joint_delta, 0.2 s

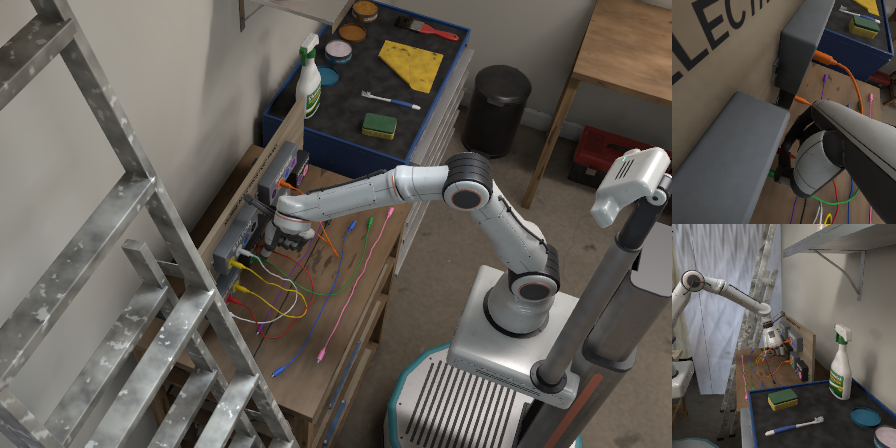R joints -15 31 92 -44 60 114, 721 108 72, 31 32 -90, -1 -94 -34, 0, tips 23 56 154, 26 81 157, 9 64 90, -14 61 80, -32 60 72. Torso joints 517. Base. Camera 177 1174 1737, 20 -58 -79, -92 -38 5

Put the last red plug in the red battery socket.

R502506486507514487501t506527483i505472481m500500500r500500500l501500500 B500500500
